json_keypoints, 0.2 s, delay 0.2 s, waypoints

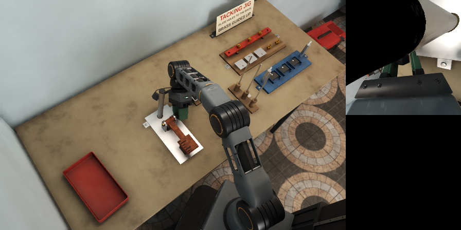R 454 -235 51, -40 56 -73, 70 -33 -64, 31. Base. Camera 295 304 1088, 16 -45 -88, -88 -47 8
{"arm": {"points": [501.8, -301.8, 138.2, 435.8, -226.2, 67.6, 471.4, -243.1, 34.9]}, "base": [0.0, 0.0, 0.000]}

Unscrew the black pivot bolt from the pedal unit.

{"arm": {"points": [502.0, -301.3, 137.2, 446.5, -230.3, 57.4, 460.5, -236.8, 44.4]}, "base": [0.2, 0.0, 0.001]}
